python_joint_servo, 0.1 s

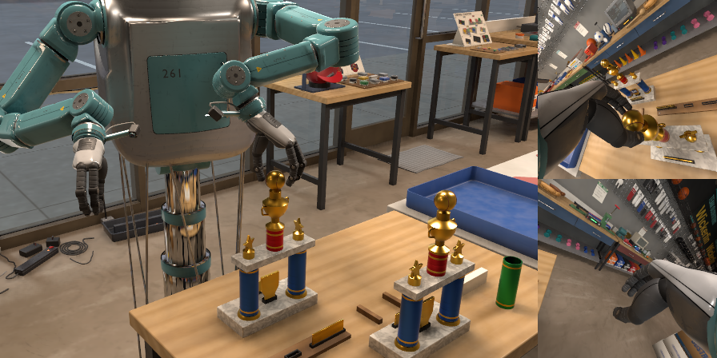R joints 4 43 -25 134 -6 -81 65, 423 -279 321, 34 -3 -94, 88 -34 33, 34, tips 15 22 124, 21 71 125, 4 72 125. L joints 87 14 -101 100 57 -105 135, 448 85 340, 1 0 -100, -66 -75 0, 47, tips 15 -16 124, 21 -78 125, 4 -78 125. Torso joints 520. Base. Camera 1491 -384 781, -85 37 -36, 39 92 1
right.servo_j([0.068, 0.755, -0.428, 2.345, -0.105, -1.407, 1.130])
right.gripper.move(0.034)
right.move_thumb(0.015, 0.022, 0.124)
right.move_index(0.021, 0.071, 0.125)
right.move_middle(0.004, 0.072, 0.125)
left.servo_j([1.512, 0.250, -1.767, 1.752, 1.000, -1.836, 2.354])
left.gripper.move(0.047)
left.move_thumb(0.015, -0.016, 0.124)
left.move_index(0.021, -0.078, 0.125)
left.move_middle(0.004, -0.078, 0.125)
torso.move(0.520)
base.move(0.000, 0.000, 0.000)

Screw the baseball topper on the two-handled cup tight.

right.servo_j([0.068, 0.755, -0.428, 2.346, -0.105, -1.408, 1.129])
right.move_thumb(0.014, 0.022, 0.124)
left.servo_j([1.512, 0.250, -1.767, 1.752, 1.002, -1.836, 2.352])
left.gripper.move(0.041)
left.move_thumb(0.015, -0.021, 0.124)
left.move_index(0.021, -0.073, 0.125)
left.move_middle(0.004, -0.073, 0.125)
